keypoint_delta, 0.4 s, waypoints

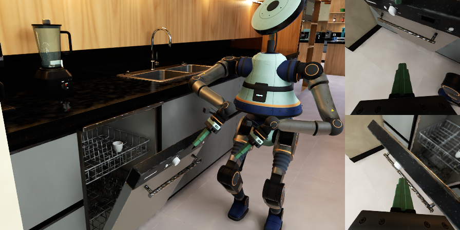R 116 534 1247, -66 74 -13, -21 -1 98, 0. L 322 602 1254, -68 73 -3, -5 0 100, 0. Camera 1288, 0 30 95, 100 -1 0

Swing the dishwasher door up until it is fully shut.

R477557517501500495499500504 L507500496500500502501500493
